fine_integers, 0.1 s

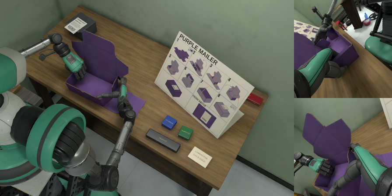R 472 -70 874, 10 99 -11, 99 -11 -4, 96, tips 25 -36 107, 20 129 108, 4 130 109, -13 130 105, -31 125 84. L 480 113 825, 0 -1 -100, 28 96 -1, 3, tips 17 -41 122, 20 -60 124, 4 -58 124, -12 -56 120, -27 -57 109. Base. Camera -241 -602 2103, 50 22 -84, 41 -91 0
47249,-7048,87390,-13928,-12012,-11947,9600,2467,-3563,10731,2036,12927,10774,360,12976,10866,-1285,13014,10519,-3084,12456,8389,47958,11261,82547,-4366,-31107,85,253,1656,-4133,12204,1991,-5983,12449,430,-5788,12363,-1194,-5575,12015,-2682,-5673,10892,0,0,0

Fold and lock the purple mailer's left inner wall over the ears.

47100,-6896,86872,-13812,-12164,-12165,9600,667,-3563,10631,2235,12870,10833,365,12979,10859,-1278,13015,10545,-3088,12459,8386,47878,11224,82516,-4382,-31099,47,0,1556,-6133,11304,1991,-4383,11849,430,-5188,12163,-1194,-5476,12015,-2689,-5660,10892,2,5,2
